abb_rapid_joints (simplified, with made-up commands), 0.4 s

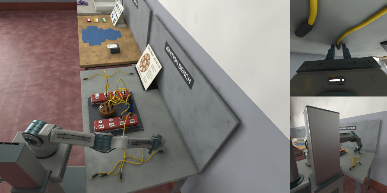R joints 104 81 39 53 3 33 -74, 210 -750 16, 58 -33 -75, 50 86 0, 24. Torso joints 563. Base. Camera -518 -511 1210, 70 -8 -71, -3 -100 9
MoveAbsJ [103.8,81.1,38.5,52.5,2.6,33.5,-73.9], v10, fine, tool0;
g_MoveTo 23.8;
Set_torso [563.0];
Set_base [0.0,0.0,0.0];

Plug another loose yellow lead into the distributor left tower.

MoveAbsJ [103.8,81.5,38.6,52.3,2.6,33.4,-74.1], v10, fine, tool0;
g_MoveTo 0.0;
Set_base [0.0,-0.1,0.0];
